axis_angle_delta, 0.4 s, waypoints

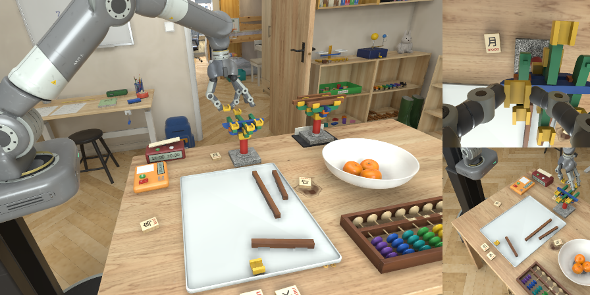R 708 142 243, 3 -1 -100, 96 -26 3, 24, tips 0 -24 175, 30 95 176, 0 23 178, -30 100 175. Base. Camera 276 -743 552, 37 81 -45, 89 -44 -7

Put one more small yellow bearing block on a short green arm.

position: 1.6 1.9 -1.8; rotation: 0.03 -0.29 0.96 2.0; gripper: 0.9; thumb: 0.0 1.7 -0.7; index: 0.0 0.0 0.0; middle: 0.0 -2.7 -1.1; ring: 0.0 0.0 0.0
base: 0.0 0.0 0.0
